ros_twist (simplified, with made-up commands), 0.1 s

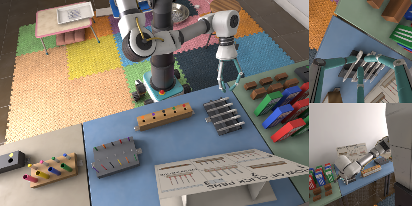R 476 91 831, 49 -8 -87, 86 -12 50, 21, tips 0 -17 200, 15 9 199, -15 9 199. Camera 827 -406 1556, -50 20 -84, 43 90 -4

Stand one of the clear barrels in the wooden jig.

twist: {linear: {x: -0.003, y: -0.002, z: -0.003}, angular: {x: 0.00, y: 0.00, z: 0.00}}
gripper: {position: 0.021}
thumb: {thumb_x: 0.000, thumb_y: 0.000, thumb_z: 0.000}
index: {index_x: 0.000, index_y: 0.000, index_z: 0.000}
middle: {middle_x: 0.000, middle_y: 0.000, middle_z: 0.000}
